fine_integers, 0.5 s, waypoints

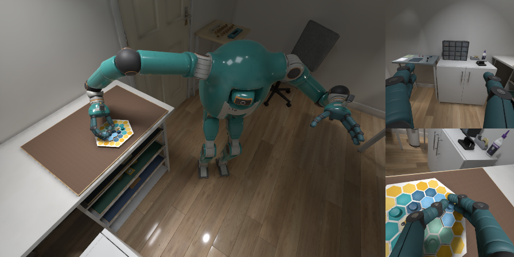R 259 -689 908, 77 17 -62, 45 -83 34, 2, tips 0 -10 145, 12 4 145, -12 14 147. L 470 217 1111, 82 -57 -7, -57 -82 -3, 126, tips 0 75 145, 12 -74 147, -12 -74 147. Base. Camera 828 -376 1596, -64 11 -76, 11 99 5
25886,-68941,90848,25933,8812,13265,242,0,-1036,14524,1152,406,14533,-1152,1428,14712,47008,21716,111089,19466,-6422,18305,12610,0,7515,14544,1151,-7409,14653,-1151,-7409,14653,0,0,0

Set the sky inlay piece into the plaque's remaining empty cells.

25896,-68948,90309,25945,8799,13252,0,0,-709,14395,1152,441,14549,-1151,754,14502,47009,21729,111086,19469,-6425,18310,12610,0,7516,14543,1151,-7410,14652,-1152,-7410,14652,-13,-15,-1
